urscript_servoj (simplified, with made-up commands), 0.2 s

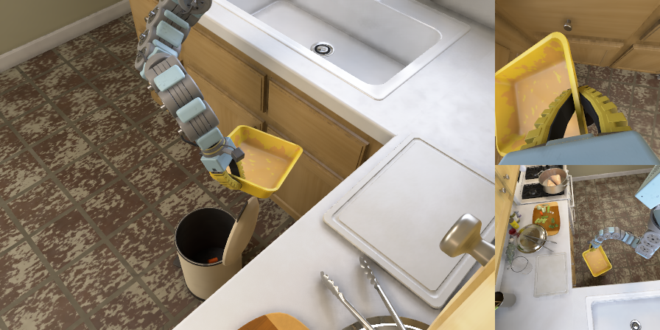R joints 47 -3 21 32 63 -31 -39, 425 -187 837, 39 18 -90, 39 -92 -2, 1. Torso joints 439. Camera 947 -640 1778, -46 43 -78, 69 73 -1
servoj([0.8254, -0.0438, 0.3655, 0.5653, 1.1054, -0.5391, -0.6832])
rq_move(253)
set_torso([0.439])

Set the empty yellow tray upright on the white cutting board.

servoj([0.8552, -0.0205, 0.3011, 0.5642, 1.1573, -0.5607, -0.6640])
rq_move(255)
